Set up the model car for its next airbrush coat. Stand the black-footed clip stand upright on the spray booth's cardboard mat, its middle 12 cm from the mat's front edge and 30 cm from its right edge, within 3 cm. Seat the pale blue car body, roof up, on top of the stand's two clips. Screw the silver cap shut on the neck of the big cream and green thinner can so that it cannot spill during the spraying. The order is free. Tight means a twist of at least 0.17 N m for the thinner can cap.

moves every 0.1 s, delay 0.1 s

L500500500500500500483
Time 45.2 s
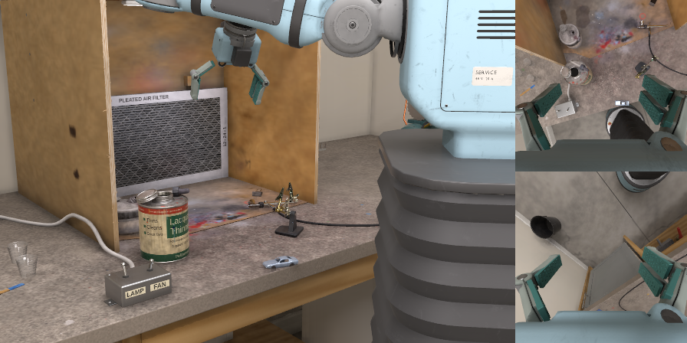C514 R697564584500600500401500511120e674525532 L483544567478590537593508537120e464490494

L494502500499497500500
L484505499498493500462
L474508499497489500500
L468510499497487500476
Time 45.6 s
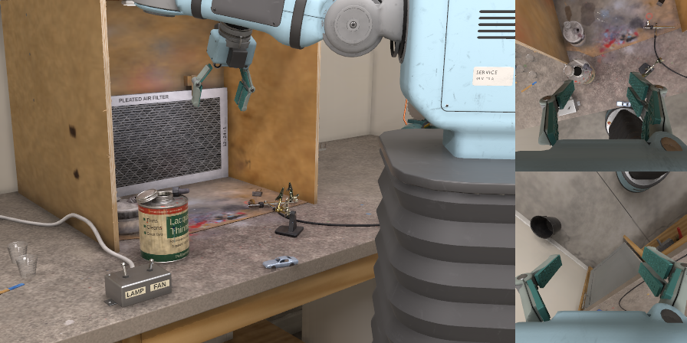C514 R697564584500600500401500511120e674525532 L477546567475591533589508545081e464494495

L468510499496487500500
L471509499497488500500
L481505498498492501500
L492501499
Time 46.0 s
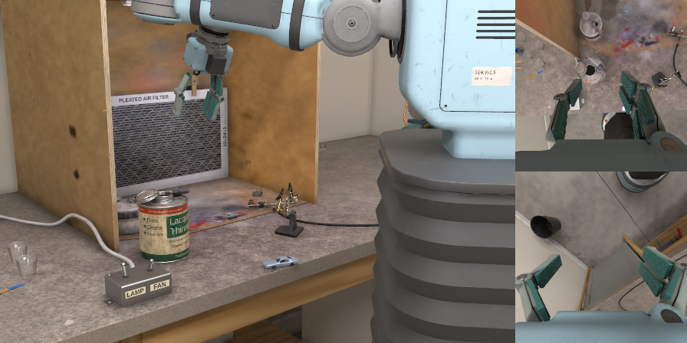C514 R697564584500600500401500511120e674525532 L466550567472593525581509557064e464495495

hold
L500499499500499501500
hold
hold
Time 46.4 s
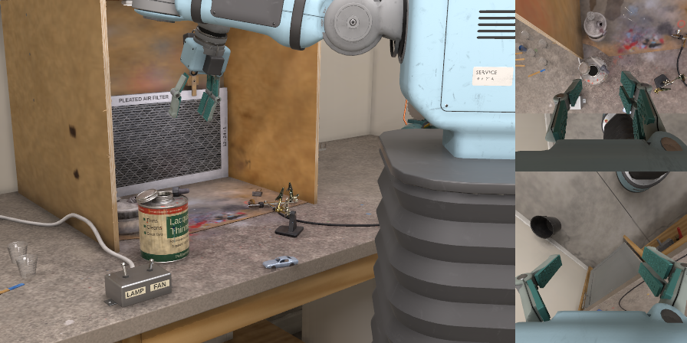C514 R697564584500600500401500511120e674525532 L465550566470592524580511559064e464494495

hold
L497500501501498500500
L489498502503491498500
L475496504507478494500
L461498503510464490500
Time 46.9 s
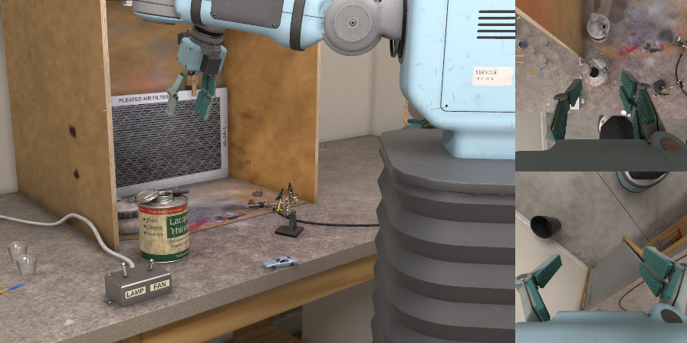C514 R697564584500600500401500511120e674525532 L460549567470592524571504571064e463497495

L452506499511453485500e498536502
L453517492509446481500e501545507
L464530487505442477500e505546513
L481540485500444475500
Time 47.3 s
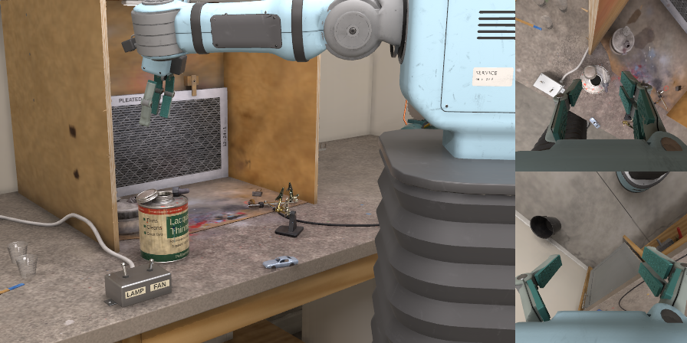C514 R697564584500600500401500511120e674525532 L444553566480596519514484598064e463509496

L498544487495450475500
L511539490492461479500
L517529494492473484500
L513517497494485491500
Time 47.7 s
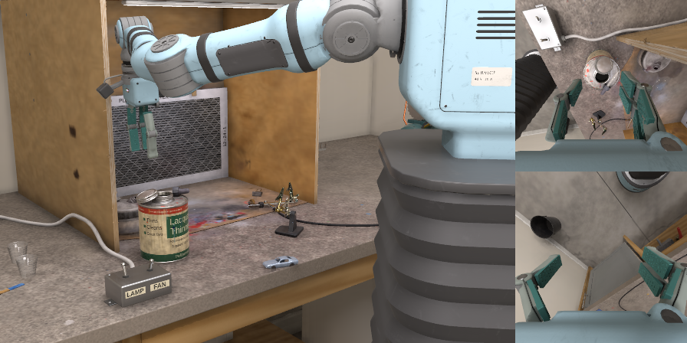C514 R697564584500600500401500511120e674525532 L443570561507600507447498585064e467523504

L506507498497494497500
L501501499499498500500
hold
hold
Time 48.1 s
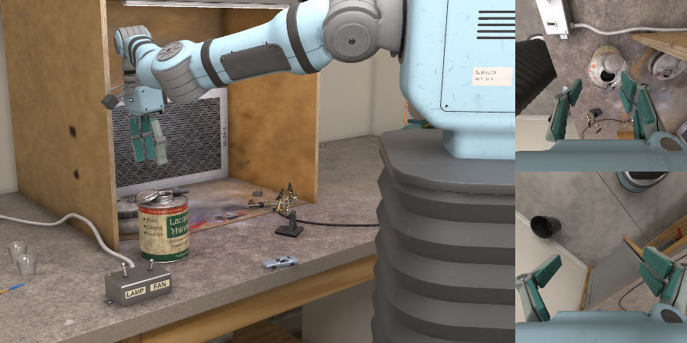C514 R697564584500600500401500511120e674525532 L446572560512599504440504580064e469526507

L497510504500501501500
L494521508499501502500
L489524511500500501500
L487522511500499500500
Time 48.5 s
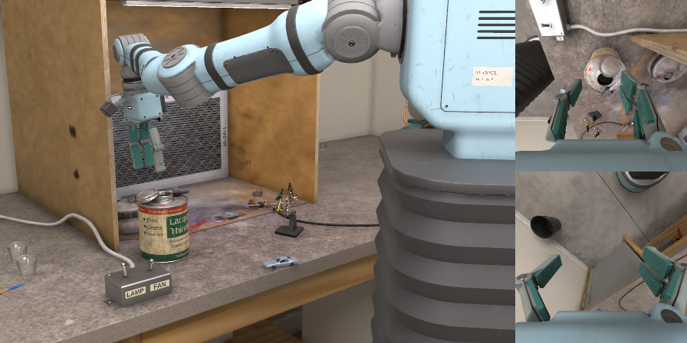C514 R697564584500600500401500511120e674525532 L444578562511599503440504580064e471528511

L492513507
L497505503500500501500
hold
hold
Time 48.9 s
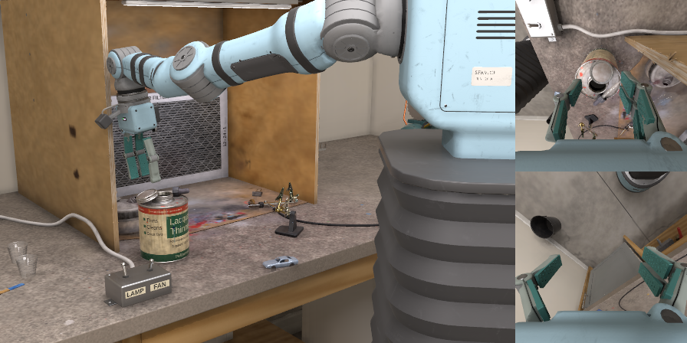C514 R697564584500600500401500511120e674525532 L441583565512599503440505580064e476527519

L499509498501500501497
L498519498500499501500
L498523499500499500500
L500519501
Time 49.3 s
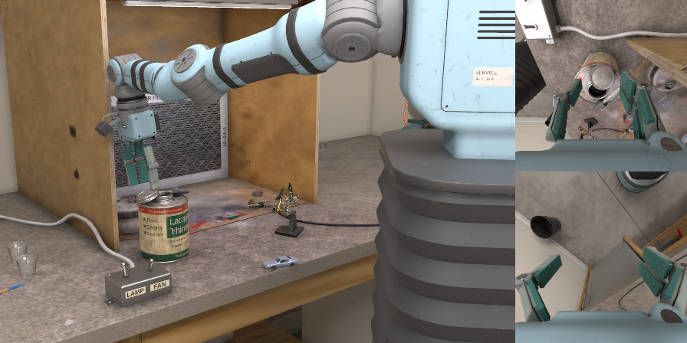C514 R697564584500600500401500511120e674525532 L441588564512599504439504579064e476528519

L500511501
hold
hold
L500499499500500500478
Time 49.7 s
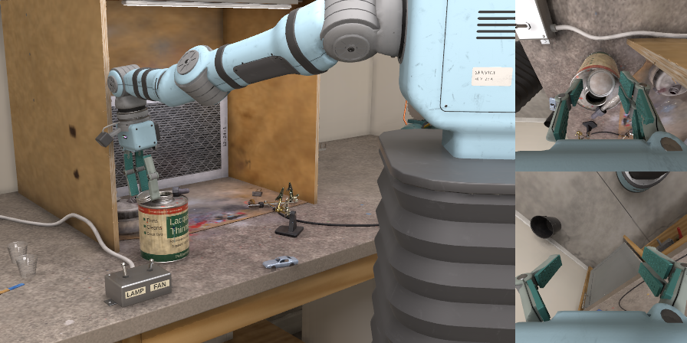C514 R697564584500600500401500511120e674525532 L441592564512599504439504579061e477529520

hold
hold
hold
hold
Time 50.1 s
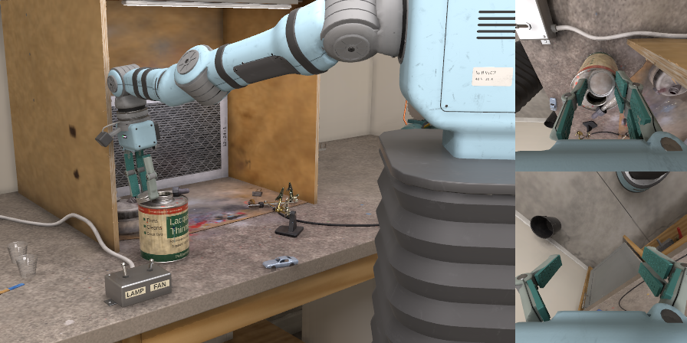C514 R697564584500600500401500511120e674525532 L441592564512599504439504579047e477528520

hold
L501490501
L503482501500498501500
L505486501496485503500
L508495502493472505500
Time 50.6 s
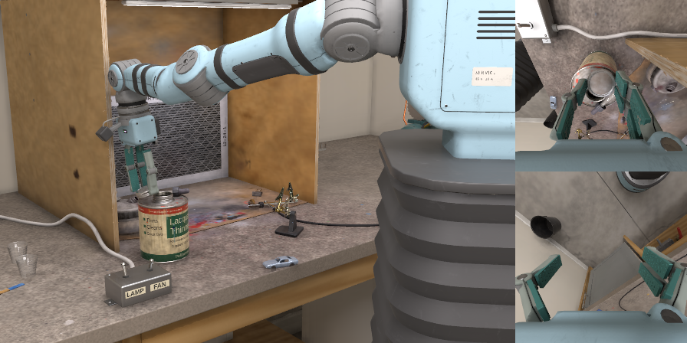C514 R697564584500600500401500511120e674525532 L441588565510599504438503578047e476529519

L510500504491465506500
L511502504491464507500
L511502505491464508500
L511503505491465508500
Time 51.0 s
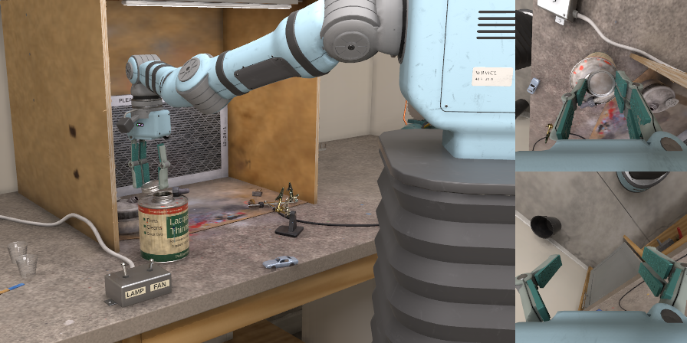C514 R697564584500600500401500511120e674525532 L444587566502600495410504542047e478533520

L511502504490464507500
L511502504491467507500
L507500503494480505500
hold
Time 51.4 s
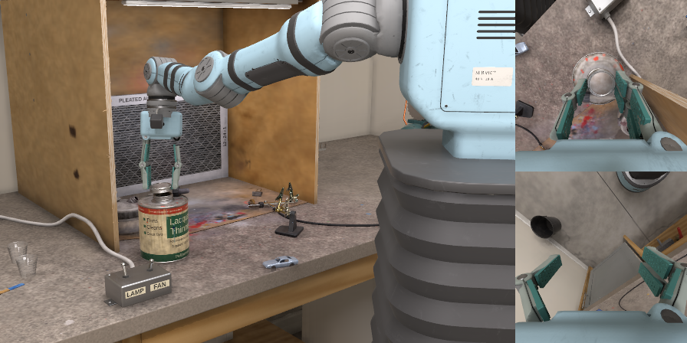C514 R697564584500600500401500511120e674525532 L449588568497598481400496492047e485530529

L500500500500499501500
hold
hold
L500503499
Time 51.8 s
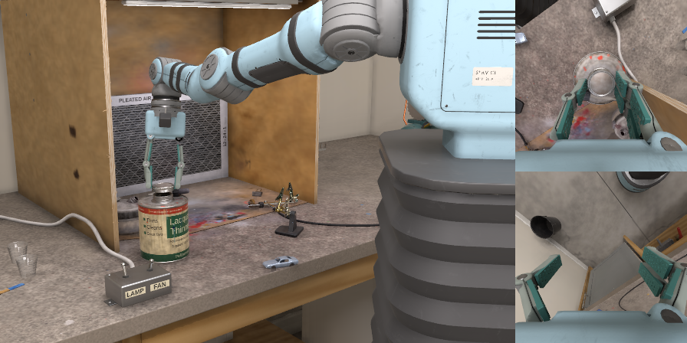C514 R697564584500600500401500511120e674525532 L449588568496598479401493486047e487530531

L500506500
L500508500
L500507500500502500500
L500504500500511500500
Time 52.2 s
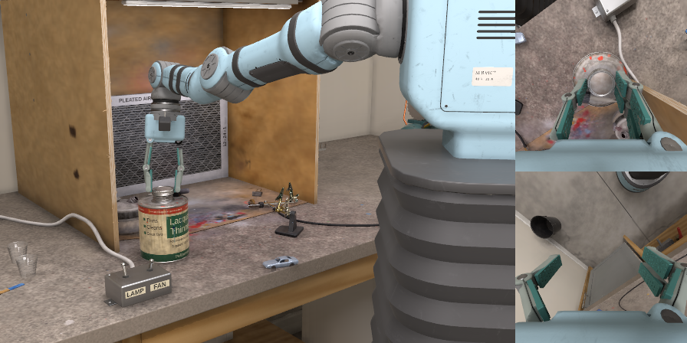C514 R697564584500600500401500511120e674525532 L449590568496598479401493486047e487529532

L500504500500522499500
L500504500500532499500
L500504500500537499500
L500504500500535498500
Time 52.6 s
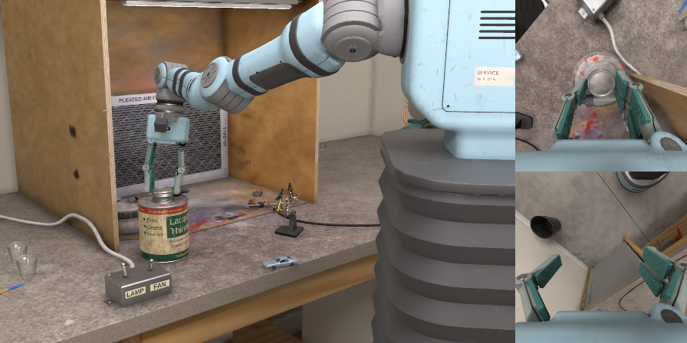C514 R697564583500600500401500511120e674525532 L449590568490598481401492513047e486535528

L501504500500526498500
L501504500500515498500
L501504500
L501503500499502499500
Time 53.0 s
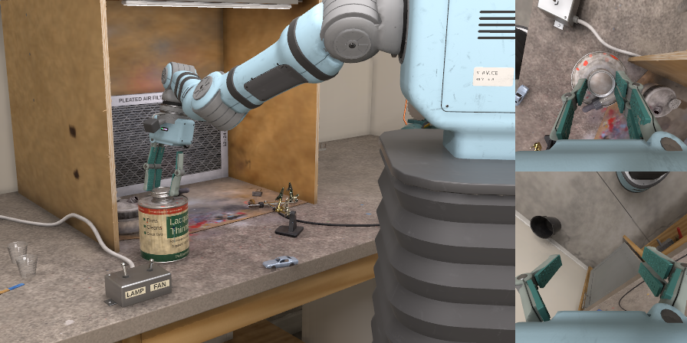C514 R697564584500600500401500511120e674525532 L449591568484598487413492549047e484540521

hold
hold
L500500500500495499500
L500498500500488499500
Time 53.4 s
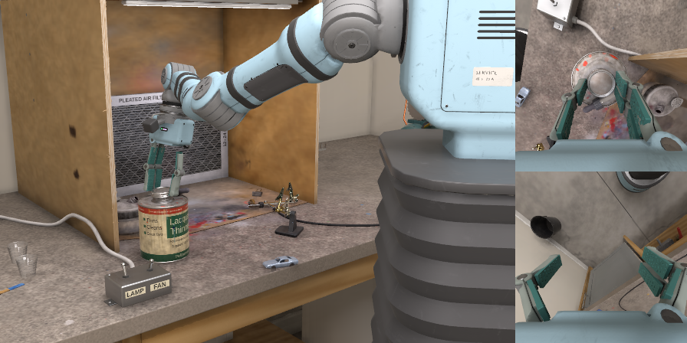C514 R697564584500600500401500511120e674525532 L449591568484598486414493550047e484540521

L499497501500478500500
L500497501500469501500
L500498501500464501500
L500498502500465501500
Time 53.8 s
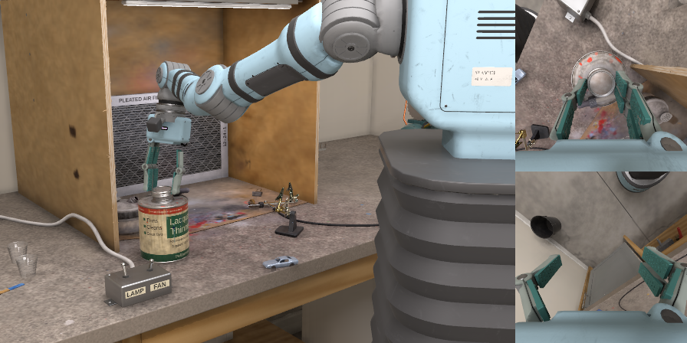C514 R697564584500600500401500511120e674525532 L449590568490598482403494523047e485536526

L500501502500477500500
L500505501
L500505500500507501500
L500504500500521500500
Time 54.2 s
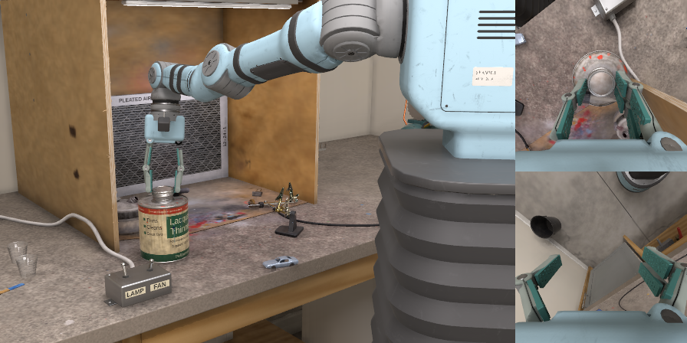C514 R697564584500600500401500511120e674525532 L449590568496598479401494488047e488528533

L500504500501532499500
L500504500501538499500
L500504500501535498500
L500504499500527498500
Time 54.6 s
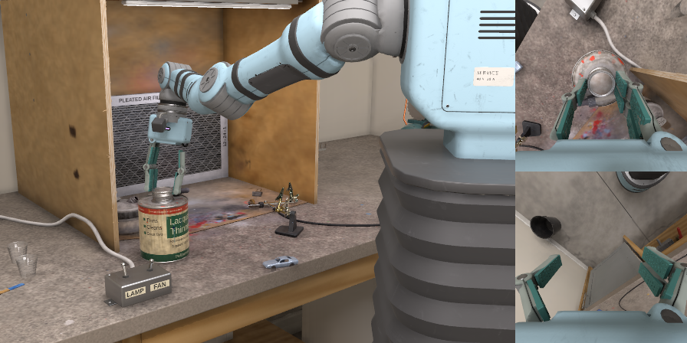C514 R697564584500600500401500511120e674525532 L450591568486598483406492533047e485539524

L500504500500516499500
hold
hold
L500500500500501499515
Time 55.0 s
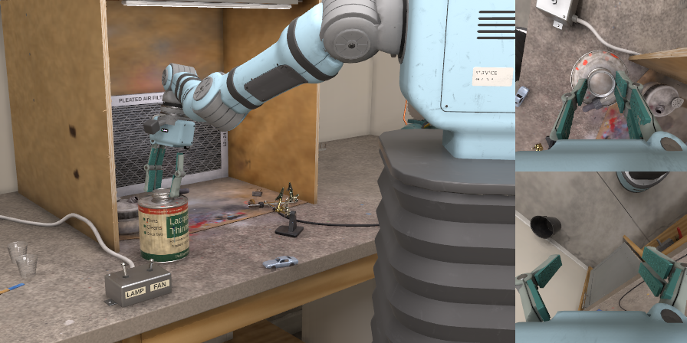C514 R697564584500600500401500511120e674525532 L450591568484598486413493550047e484540522

L500500500500501499511
hold
hold
L500500500500498499500
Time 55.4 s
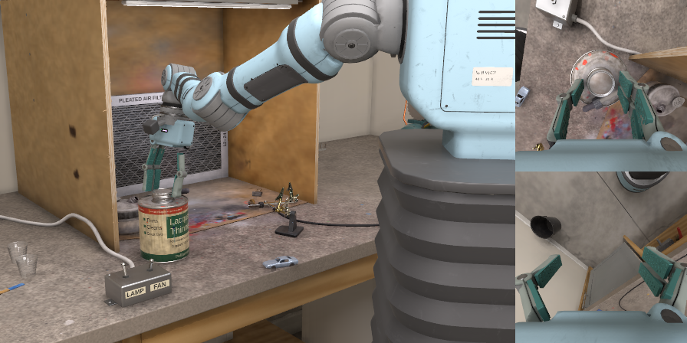C514 R697564584500600500401500511120e674525532 L450592568484598486414493550058e484540522

L500499500503487497500
L499499499505475495500
L498499499507469495500
L498499498508468496500
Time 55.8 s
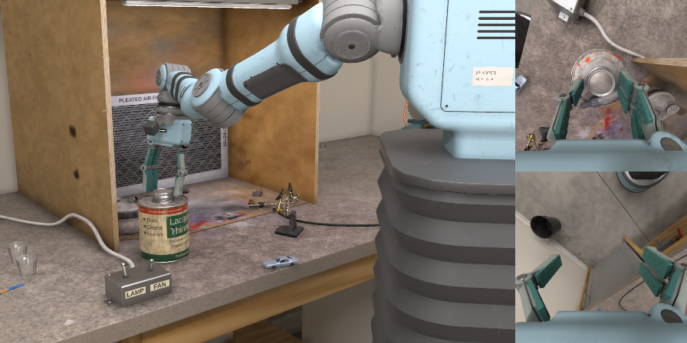C514 R697564584500600500401500511120e674525532 L450591568491599488406495534058e483538522

L499499498509468497500
L499499498509471497482
L500499498506481498500
hold
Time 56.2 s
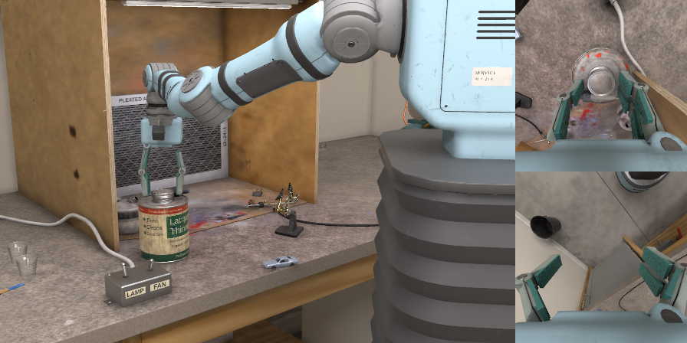C514 R697564584500600500401500511120e674525532 L449591568499600498401499488054e479537516

hold
L501500500500504499500
L500500500501523499500
L500500500501544499490
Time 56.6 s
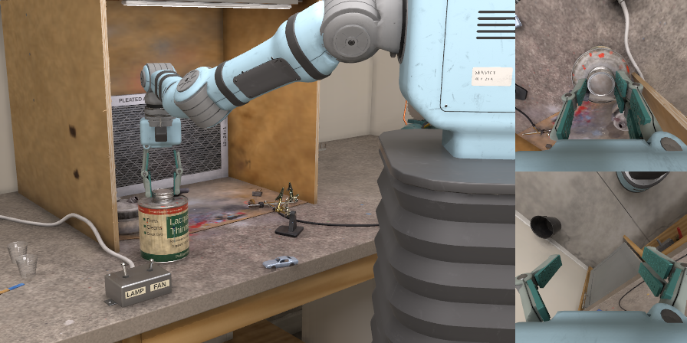C514 R697564584500600500401500511120e674525532 L449591567500600500401499484047e478537515

L500500500500554499500
L500500500500557500500
L500500500500557500500
L500500500500553499515
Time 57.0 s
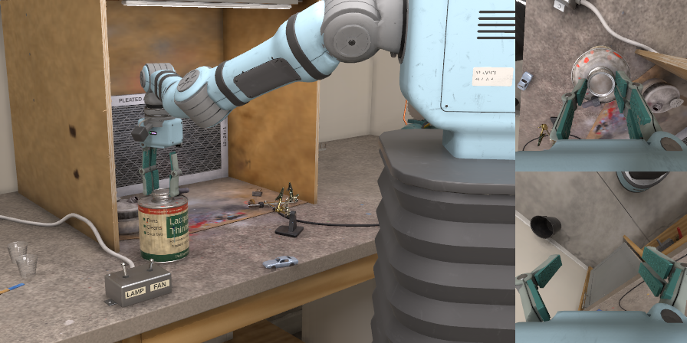C514 R697564584500600500401500511120e674525532 L449591567500600500415500553047e477537514

L500500500500535500508
L501500500500513500500
hold
L500500500500496500500
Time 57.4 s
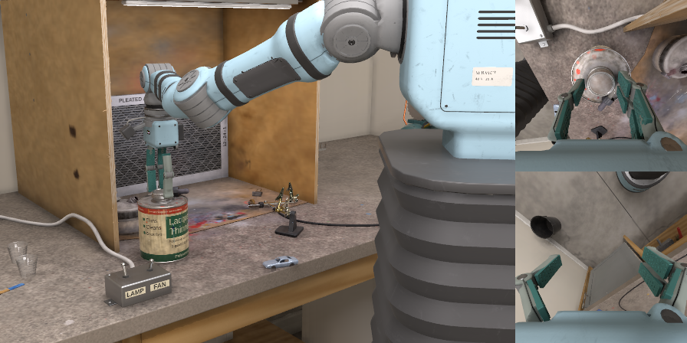C514 R697564584500600500401500511120e674525532 L449591567500600500452500588055e477537514

L500499500500476500500
L500499499500456500500
L500500499500445500500
L500500500500443500500
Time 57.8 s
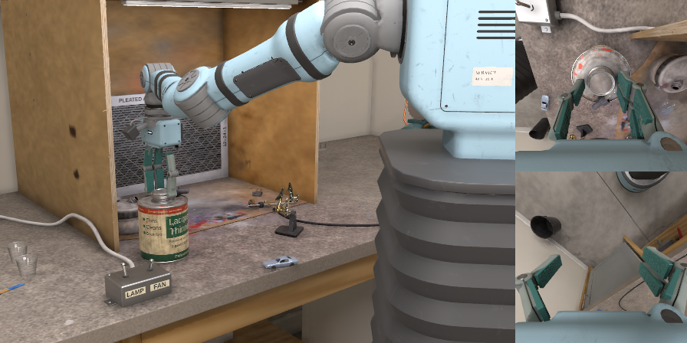C514 R697564584500600500401500511120e674525532 L449591567500600500426500568055e477537514

L500500500500443500500
L500499500500448500485
L500500500500467500500
L500500500500487499500
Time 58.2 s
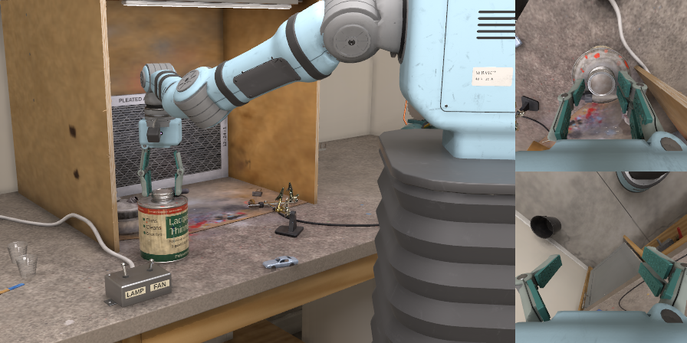C514 R697564584500600500401500511120e674525532 L449591567499600500400499494052e477537514

hold
L501500499500504500500
L501500499500523500500
L501500499500544499490
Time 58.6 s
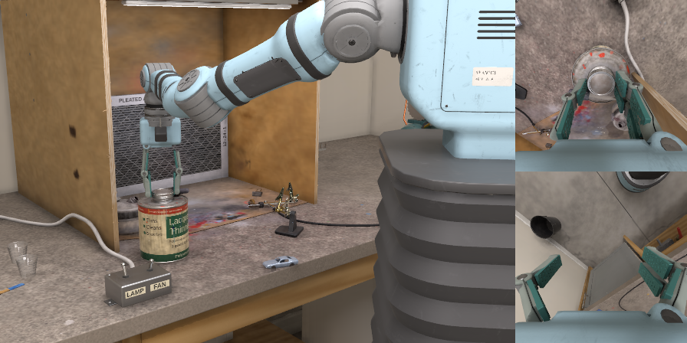C514 R697564584500600500401500511120e674525532 L449591567499600500401499484047e477537514

L500500500500555499500
L500500500500558500500
L500501500500558500500
L500501500500553499515
